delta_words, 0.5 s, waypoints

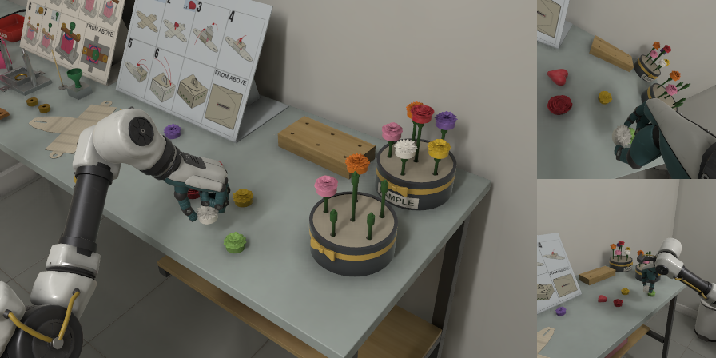R -141 661 776, 1 100 0, 93 -1 36, 22, tips 15 21 124, 15 71 125, 7 43 66, -10 40 59, -21 41 53. Base. Camera 725, -3 61 79, 100 5 0

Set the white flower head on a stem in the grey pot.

R right 102 up 52 near 37 cw 8 close 15t500511498i501490497m500501497r499502497l500501498 B500500500
